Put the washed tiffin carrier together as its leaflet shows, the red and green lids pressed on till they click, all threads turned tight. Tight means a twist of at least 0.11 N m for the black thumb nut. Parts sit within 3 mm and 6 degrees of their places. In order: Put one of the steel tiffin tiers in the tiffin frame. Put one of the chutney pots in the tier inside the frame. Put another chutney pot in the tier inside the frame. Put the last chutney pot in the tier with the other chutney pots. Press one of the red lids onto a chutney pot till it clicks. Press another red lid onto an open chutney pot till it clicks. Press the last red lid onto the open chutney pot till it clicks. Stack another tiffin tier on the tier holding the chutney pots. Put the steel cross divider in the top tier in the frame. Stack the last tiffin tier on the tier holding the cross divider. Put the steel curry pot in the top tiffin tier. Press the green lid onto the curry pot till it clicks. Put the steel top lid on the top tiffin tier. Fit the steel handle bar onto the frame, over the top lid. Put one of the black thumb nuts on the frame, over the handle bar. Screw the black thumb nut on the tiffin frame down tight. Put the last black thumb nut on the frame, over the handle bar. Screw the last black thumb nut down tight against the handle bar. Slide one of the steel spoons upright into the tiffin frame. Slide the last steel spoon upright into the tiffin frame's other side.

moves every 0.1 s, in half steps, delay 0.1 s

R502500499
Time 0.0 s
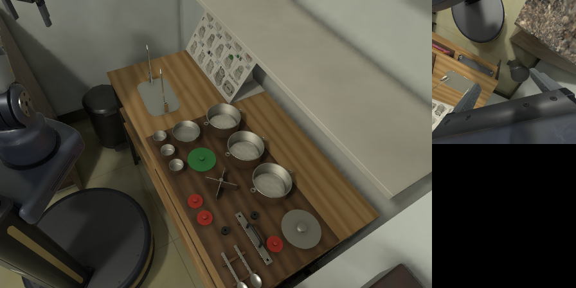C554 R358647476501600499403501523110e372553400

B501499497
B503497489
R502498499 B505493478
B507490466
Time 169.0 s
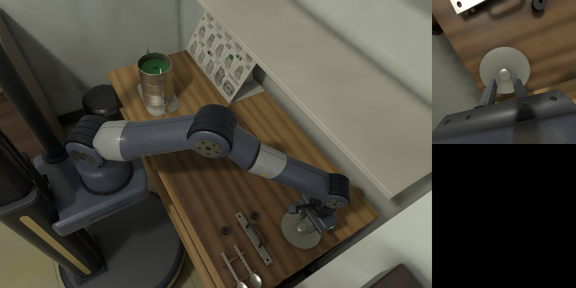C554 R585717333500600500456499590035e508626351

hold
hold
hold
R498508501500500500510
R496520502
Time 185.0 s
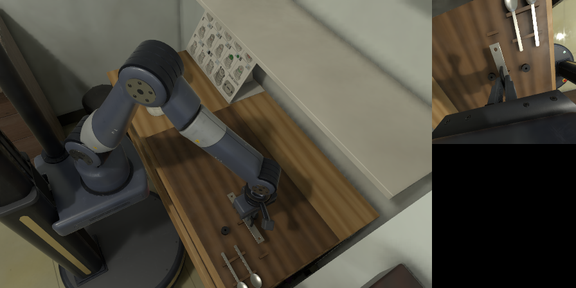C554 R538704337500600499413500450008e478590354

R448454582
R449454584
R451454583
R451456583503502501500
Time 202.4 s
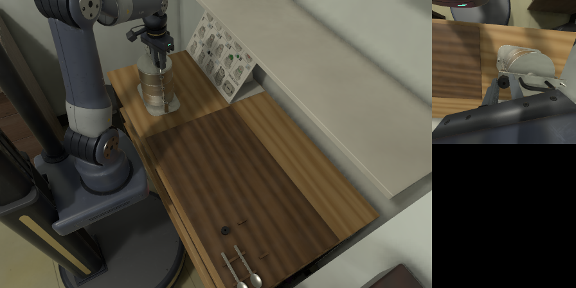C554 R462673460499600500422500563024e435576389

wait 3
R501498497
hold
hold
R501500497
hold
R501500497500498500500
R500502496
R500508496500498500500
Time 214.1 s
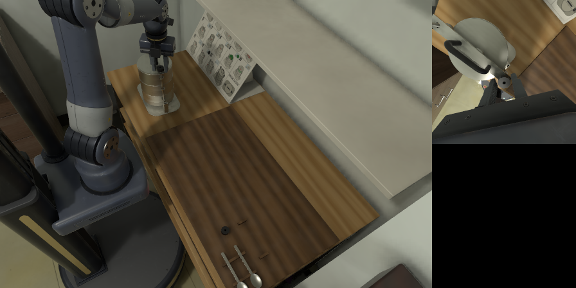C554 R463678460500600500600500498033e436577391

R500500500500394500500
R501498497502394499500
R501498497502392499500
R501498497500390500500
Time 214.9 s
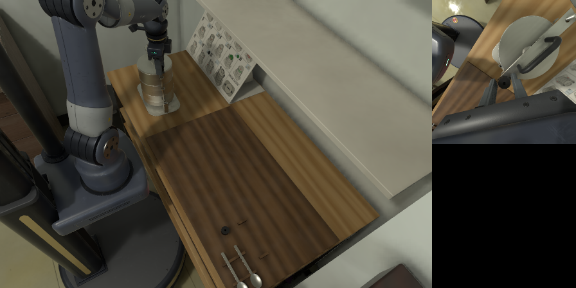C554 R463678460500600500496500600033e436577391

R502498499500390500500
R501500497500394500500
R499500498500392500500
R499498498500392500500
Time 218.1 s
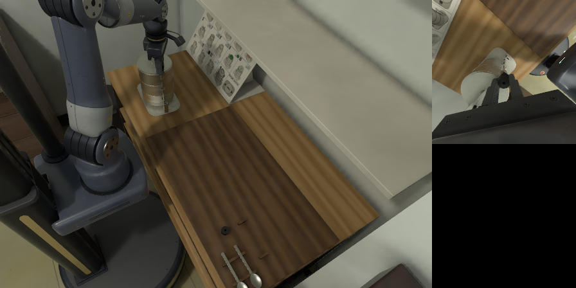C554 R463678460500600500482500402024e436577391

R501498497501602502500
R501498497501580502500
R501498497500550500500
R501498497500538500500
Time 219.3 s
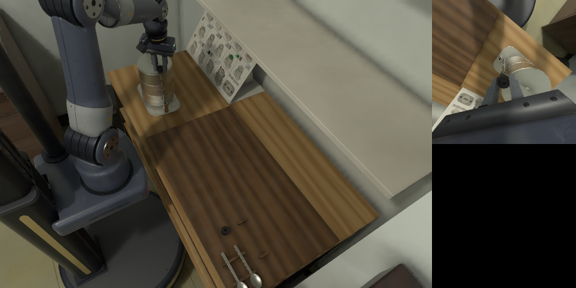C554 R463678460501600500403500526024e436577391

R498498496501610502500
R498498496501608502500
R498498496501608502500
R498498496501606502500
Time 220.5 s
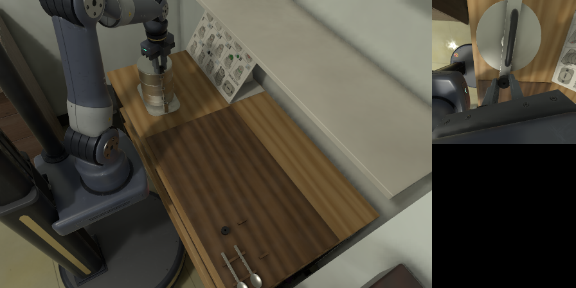C554 R463678460500600499567501574024e436577391

R499498498502540499500
R499498498502564499500
R499498498501592502500
R499498498501606502500
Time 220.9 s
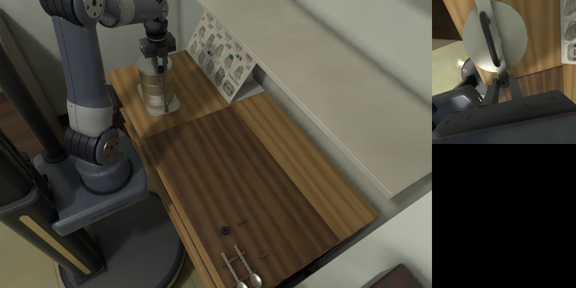C554 R463678460500600499592501539024e436577391

R499498498502600499500
R499498498502562499500
hold
R499496498500504500500
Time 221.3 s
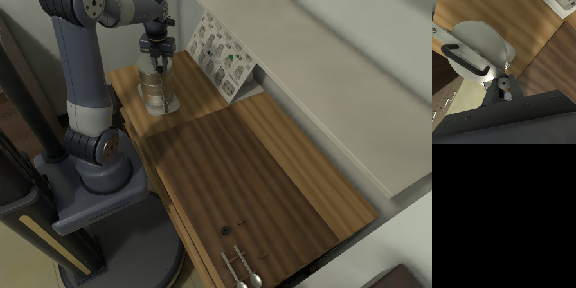C554 R463678460500600500598500482024e436577391

hold
hold
R499496498500498500510
R499496498500490500509
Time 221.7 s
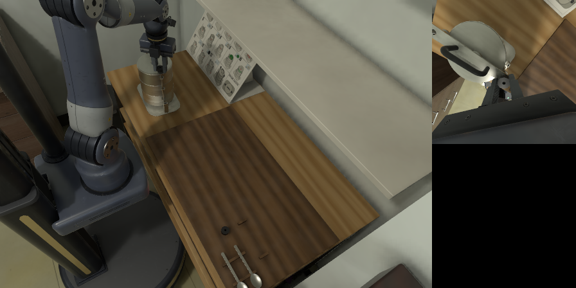C554 R463678460500600500598500481024e436577391

R499496498502452499500
R501500497502414499500
R501500497500396500500
R502500499500394500500
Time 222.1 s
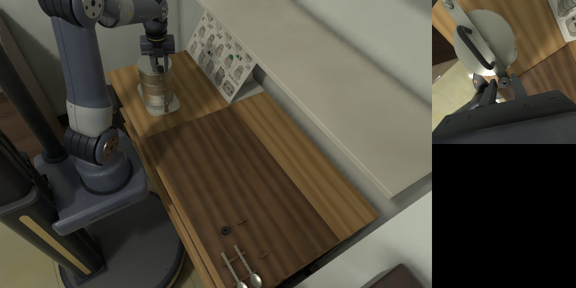C554 R463678460500600500597500526033e436577391

R502500499500392500500
R501500497501392497500
R499498498501394497500
R499498498500392500500
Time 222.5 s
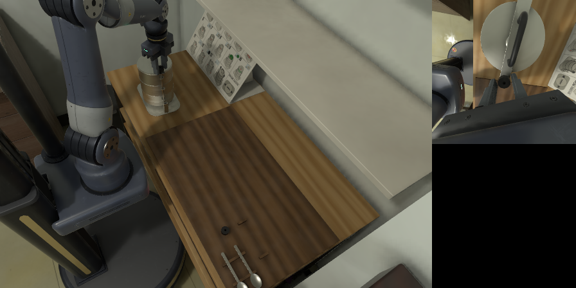C554 R463678460500600500547500588033e436577391

R502500499500392500500
R502500499500392500500
R499498498500390500500
R499498498500392500500
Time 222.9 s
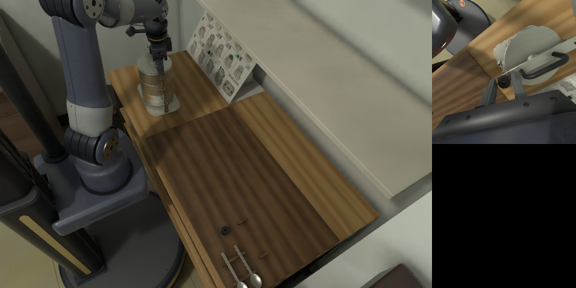C554 R463678460500600500468500595033e436577391

R501498497502392499500
R501500497502394499500
R501500497499392498500
R499500498499390498500
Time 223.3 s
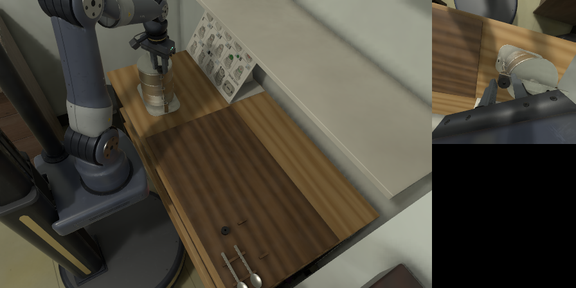C554 R463678460500600500409500541033e436577391

R500498500500392500500
R502498499500394500500
R501500497502392499500
R499500498502392499500
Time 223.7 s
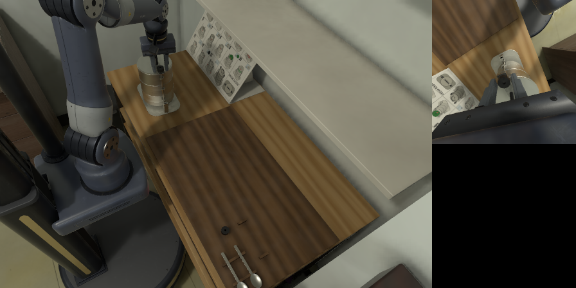C554 R463678460500600500408500460033e436577391

R499498498501394497500
R501498497499392498500
R501498497500392500500
R502500499500392500500
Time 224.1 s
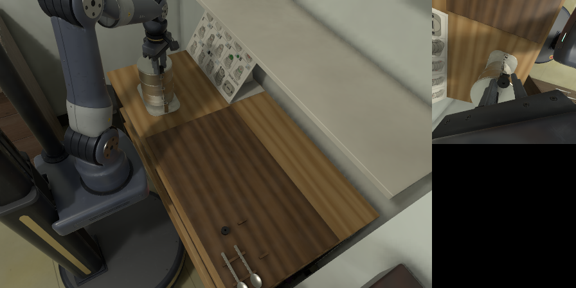C554 R463678460500600500466500406033e436577391

R502500499502392499500
R499500498502392499500
R499498498501390497500
R499498498499398498500
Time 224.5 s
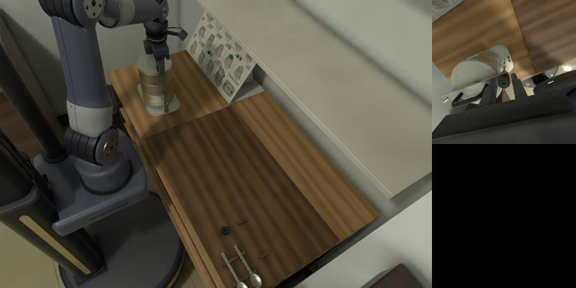C554 R463678460500600500546500411033e436577391

R501498497500436500500
hold
hold
R499500498500500500500
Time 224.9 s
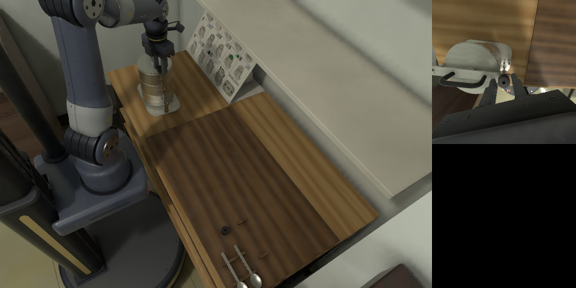C554 R463678460500600500576500435033e436577391

R499500498500500500467
hold
R502498499500502500500
R502498499500504500500
R501500497500510500500
R499500498500544500500
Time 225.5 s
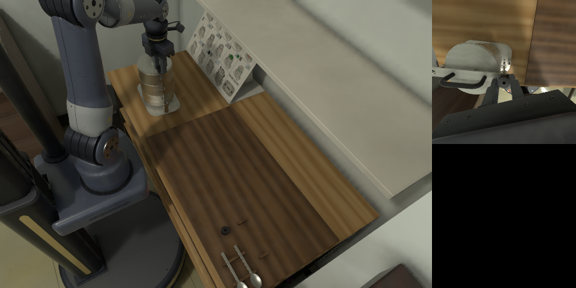C554 R463678460500600500574500433025e436577391

R499500498500584500500
R499500498501600502500
R499500498501606502500
R499500498501608502500
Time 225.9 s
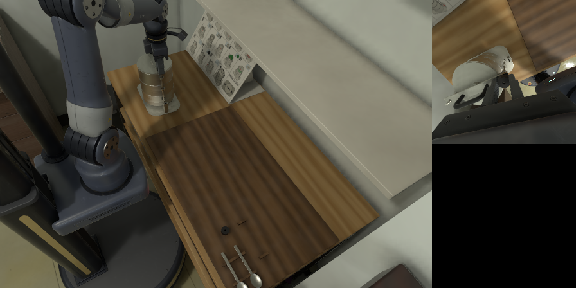C554 R463678460500600500522500402025e436577391

R499500498501604502500
R499500498501576502500
R499500498501550502500
R499500498501538502500
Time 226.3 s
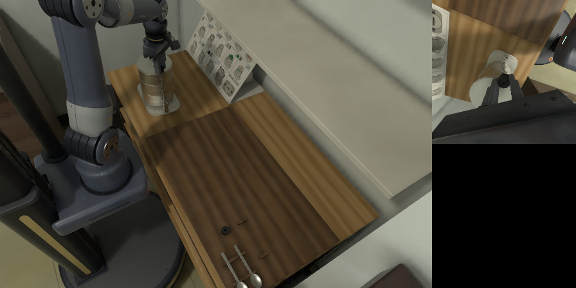C554 R463678460501600500456500410024e436577391

R499500498501534502500
R499500498501536502500
R499500498501542502500
R499500498501566502500
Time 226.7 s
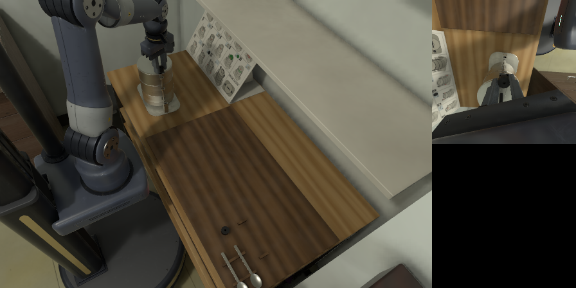C554 R463678460500600500433500425024e436577391

R501500497501592502500
R501498497501604502500
R499498498501608502500
R499498498500610500500
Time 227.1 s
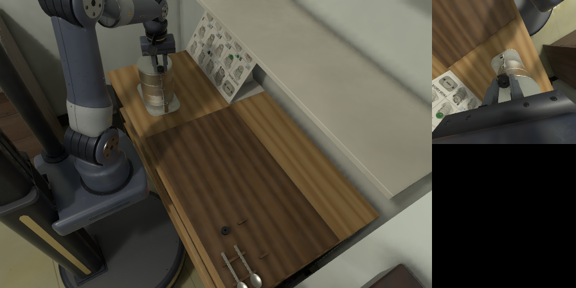C554 R463678460500600500401500486024e436577391

R499498498501606502500
R499498498501606502500
R499498498501608502500
R499498498501610502500
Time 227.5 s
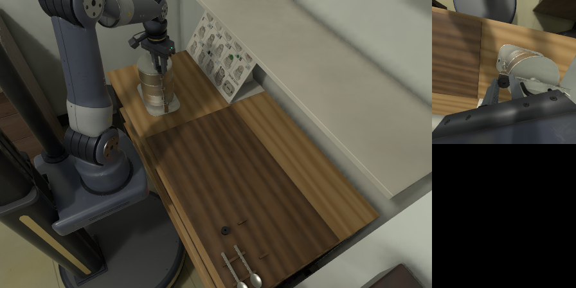C554 R463678460501600500429501570024e436577391

R499498498501610502500
R499498498501606502500
R499498498501608502500
R499498498501610502500
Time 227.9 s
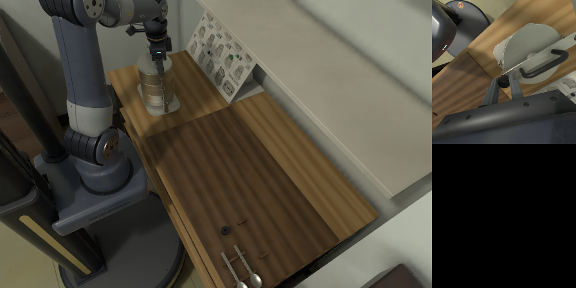C554 R463678460501600499494501600024e436577391

R499498498501608502500
R499498498503610501500
R499498498503606501500
R499498498503608501500
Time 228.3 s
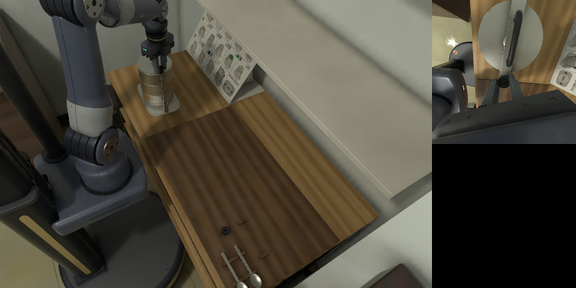C554 R463678460500600499568501573024e436577391

R499498498501604502500
R499498498501578502500
R499498498502550499500
R499498498500538500500
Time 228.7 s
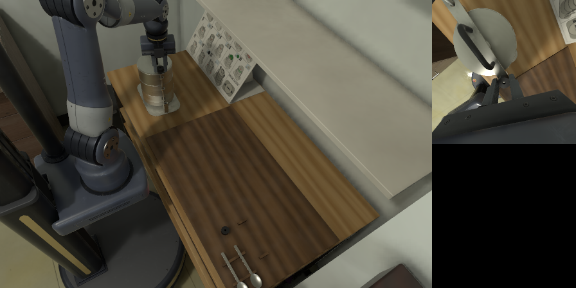C554 R463678460500600499599500515024e436577391

R499498498501536502500
R499498498502536499500
R499498498500532500500
R499498498501518502500
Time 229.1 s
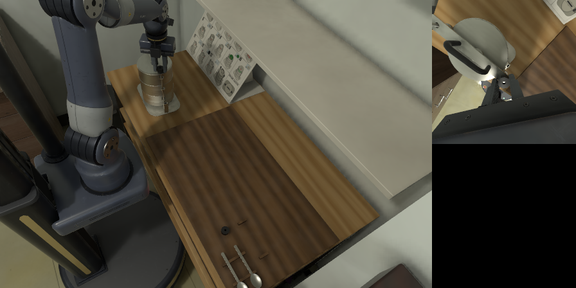C554 R463678460500600500599500487024e436577391

R499498498500506500500
hold
hold
R499498498500500500510
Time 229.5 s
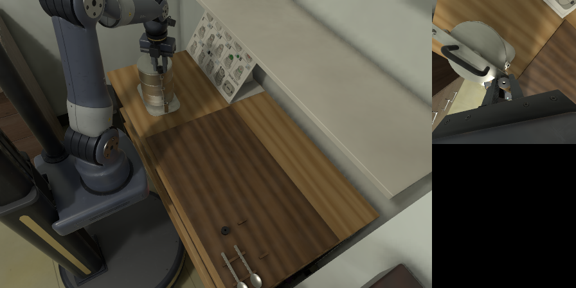C554 R463678460500600500598500482024e436577391

R499498498500490500509
R501498497500454500500
R501498497502416499500
R501500497502398499500
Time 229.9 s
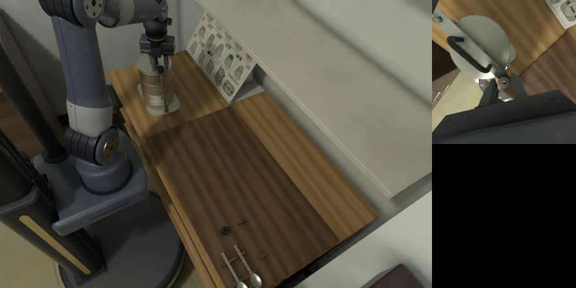C554 R463678460500600500599500516033e436577391

R501500497500394500500
R502500499500394500500
R500498500500394500500
R499498498499394498500
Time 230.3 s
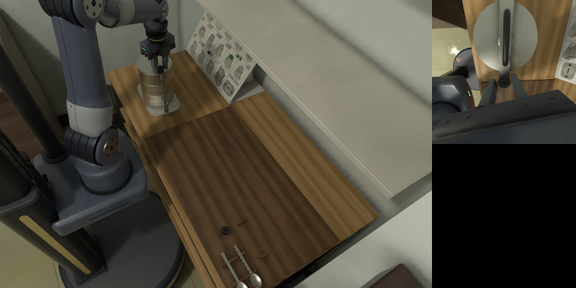C554 R463678460500600500564500577033e436577391

R501500497501392497500
R501500497502392499500
R501498497500394500500
R499498498500392500500
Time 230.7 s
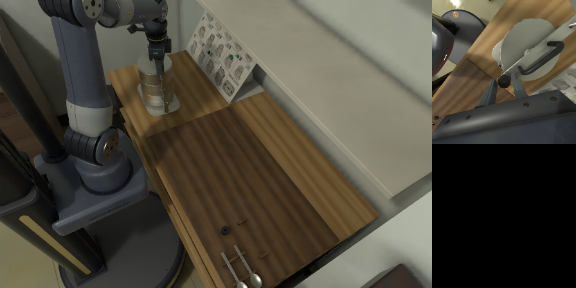C554 R463678460500600500477500597033e436577391

R500500500500392500500
R502500499499394498500
R501500497499392498500
R499498498500392500500
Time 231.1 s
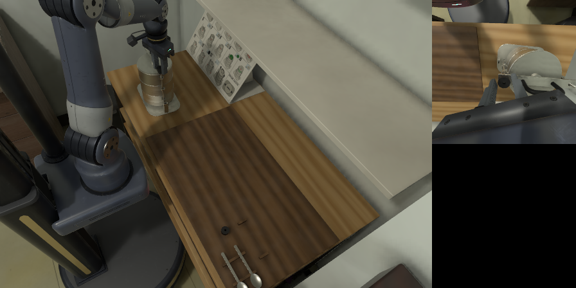C554 R463678460501600500419501559033e436577391

R499498498500392500500
R502498499502392499500
R501500497502390499500
R501500497500394500500
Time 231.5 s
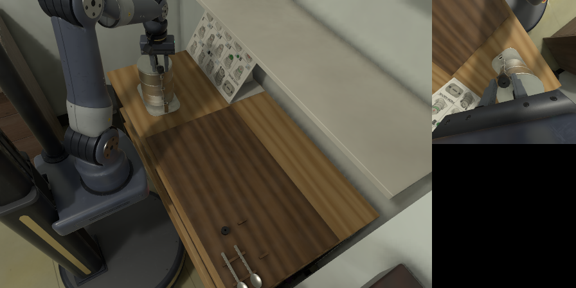C554 R463678460500600500402500481033e436577391

R499498498499392498500
R500498500501394497500
R499500498502392499500
R501500497500392500500
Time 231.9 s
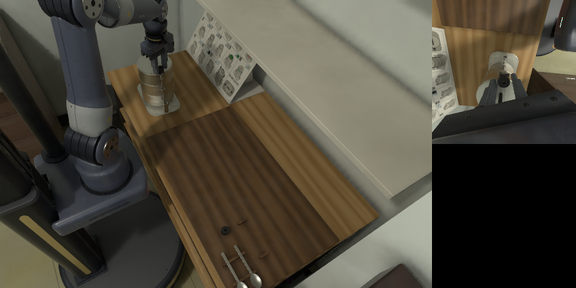C554 R463678460500600501457500410033e436577391

R501498497499394498500
R501498497499392498500
R499500498502392499500
R500500500502392499500
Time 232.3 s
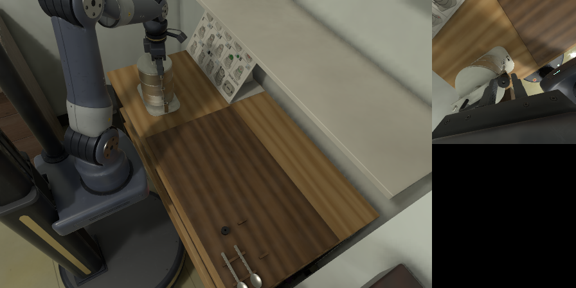C554 R463678460500600500527500404033e436577391

R502498499500402500500
R501498497500438500500
hold
hold
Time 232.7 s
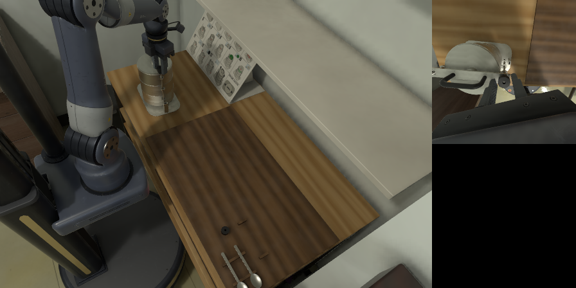C554 R463678460500600500575500434033e436577391

R500500500500500500500
R502500499500500500467
R501500497
R501498497500502500500
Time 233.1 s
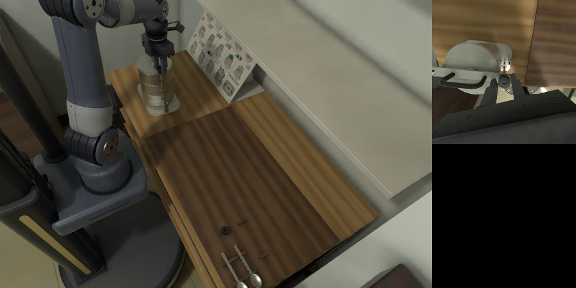C554 R463678460500600500575500434026e436577391

R499498498500504500500
R499498498500510500500
R499498498500544500500
R499498498500582500500
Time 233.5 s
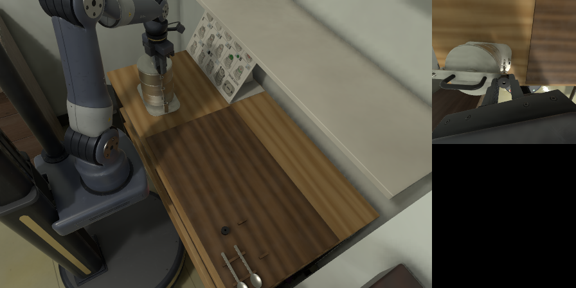C554 R463678460500600500564500423025e436577391

R499498498501602502500
R499498498501608502500
R499498498501610502500
R499498498501602502500
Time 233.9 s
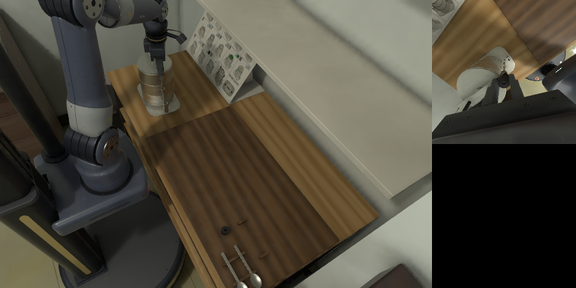C554 R463678460500600500500500400025e436577391

R499498498501576502500
R499498498501552502500
R499498498501538502500
R499498498501536502500
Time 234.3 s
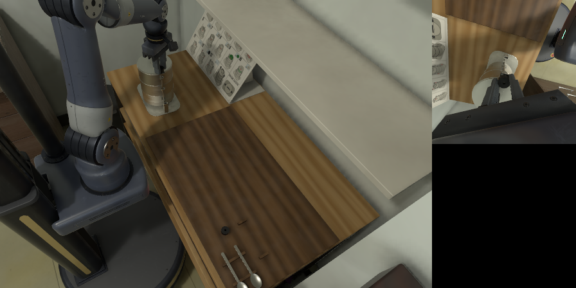C554 R463678460501600500449500414025e436577391

R499498498501536502500
R499498498501540502500
R499498498501564502500
R499498498501592502500
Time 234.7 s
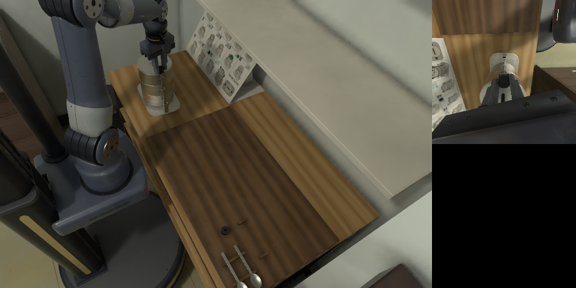C554 R463678460501600500425500434025e436577391

R499498498501606502500
R499498498501606502500
R499498498501610502500
R499498498501610502500
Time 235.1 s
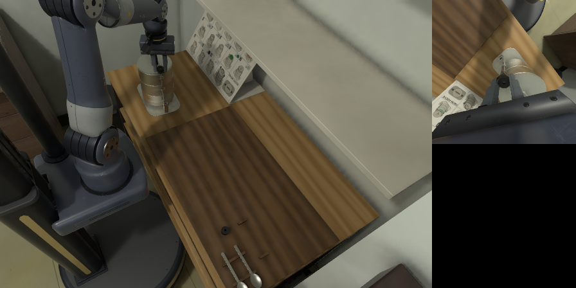C554 R463678460501600499402501518025e436577391

R499498498501606502500
R499498498503608501500
R499498498503606501500
R499498498501608502500
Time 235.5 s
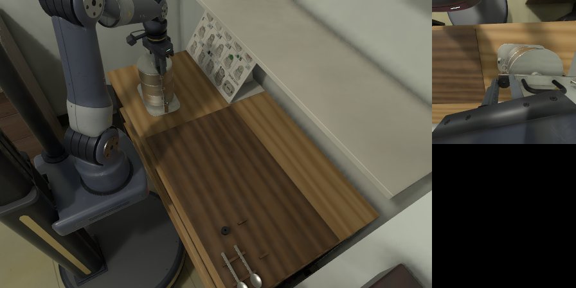C554 R463678460501600499437501578025e436577391

R499498498501608502500
R499498498503608501500
R499498498503608501500
R499498498503608501500
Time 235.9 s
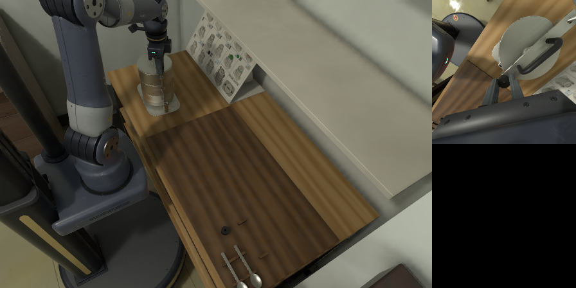C554 R463678460501600499515501599025e436577391

R499498498503606501500
R499496498503606501500
R499496498503608501500
R499496498503608501500
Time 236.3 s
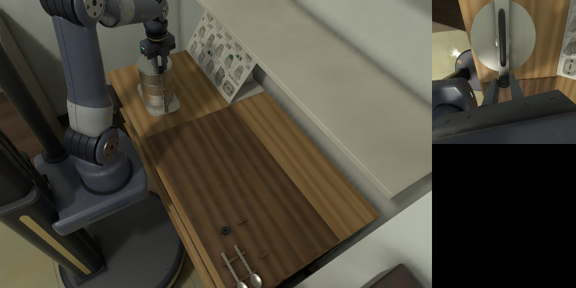C554 R463678460500600499582501558025e436577391

R499496498500610500500
R499496498500600500500
R499496498502562499500
R499496498500522500500
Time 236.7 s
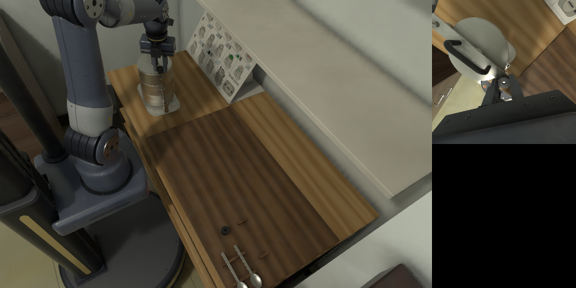C554 R463678460500600500599500486025e436577391

hold
hold
R499496498502498499510
R499496498500490500508
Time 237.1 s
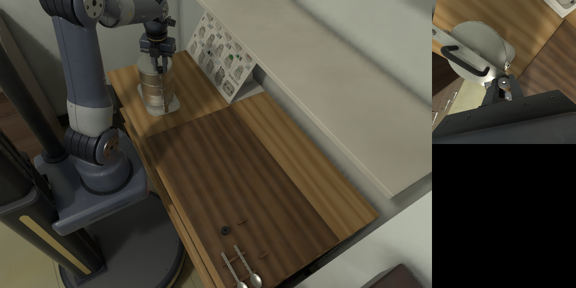C554 R463678460500600500598500482025e436577391

R501498497500454500500
R501500497500416500500
R501500497500396500500
R501500497502394499500
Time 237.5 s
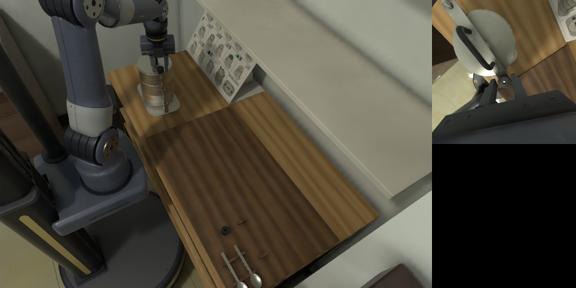C554 R463678460500600500597500525033e436577391

R501500497502392499500
R499498498500392500500
R500498500499390498500
R502500499501392497500
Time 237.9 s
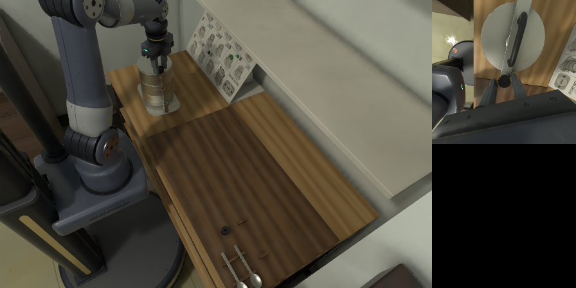C554 R463678460500600500547500588033e436577391

R501500497500394500500
R501498497500392500500
R499498498500390500500
R499498498500392500500
